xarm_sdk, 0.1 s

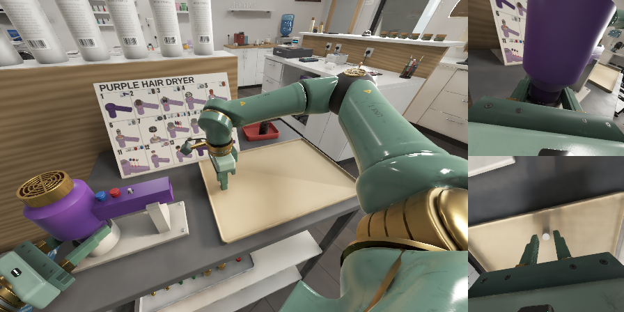R 478 -265 27, -1 0 -100, 93 -36 -1, 30. L 532 43 66, 40 -91 -8, -92 -40 0, 53. Base. Head -42 39. Camera 191 -57 409, 58 -52 -62, -67 -75 0
right.set_servo_cartesian([477.6, -264.8, 27.0, -179.4, 0.1, 68.9])
right.set_gripper_position(230)
left.set_servo_cartesian([531.5, 43.1, 65.9, -179.8, -85.3, -66.6])
left.set_gripper_position(409)
base.move(0.0, 0.0, 0.0)
head.move(-41.8, 38.7)

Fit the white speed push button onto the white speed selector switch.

right.set_servo_cartesian([478.1, -264.8, 18.5, -179.5, 0.1, 68.9])
left.set_servo_cartesian([531.6, 43.4, 63.7, -177.3, -84.7, -69.1])
left.set_gripper_position(338)
base.move(0.2, -0.2, 0.0)
head.move(-41.7, 38.6)
